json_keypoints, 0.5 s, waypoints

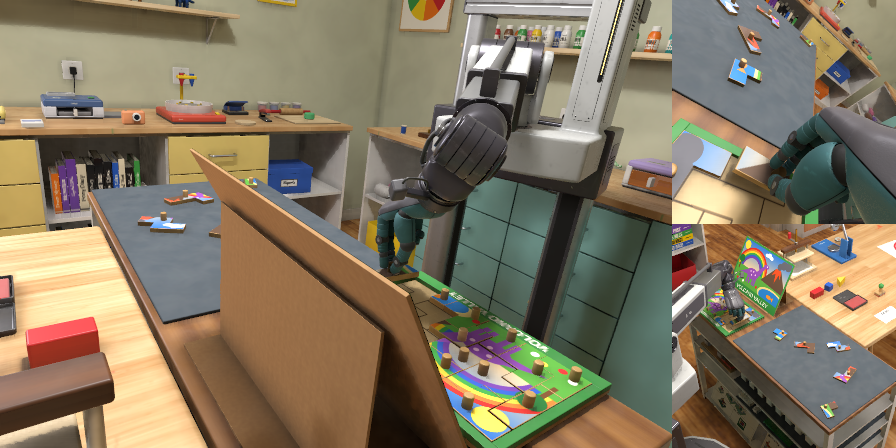R 601 75 60, 1 0 -100, -47 -88 -1, 5, tips 15 38 122, 24 56 121, 7 60 122, -8 30 73, -17 32 64. Base. Camera 1194 398 360, -76 -56 -34, -62 78 9
{"arm": {"points": [599.5, 74.8, 180.1, 606.8, 86.3, 60.2, 595.0, 64.3, 60.0], "thumb": [15.3, 38.0, 121.8], "index": [23.9, 56.5, 121.1], "middle": [6.5, 59.6, 122.5], "ring": [-8.5, 29.6, 72.5], "little": [-17.5, 31.6, 64.4]}, "base": [0.0, 0.0, 0.000]}

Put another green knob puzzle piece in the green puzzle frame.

{"arm": {"points": [600.5, 74.9, 177.4, 606.2, 85.4, 57.6, 596.8, 67.8, 57.3], "thumb": [15.3, 40.8, 120.9], "index": [23.6, 54.8, 121.1], "middle": [6.5, 57.6, 121.7], "ring": [-8.7, 29.8, 72.3], "little": [-16.7, 31.8, 64.7]}, "base": [0.2, -0.1, 0.000]}
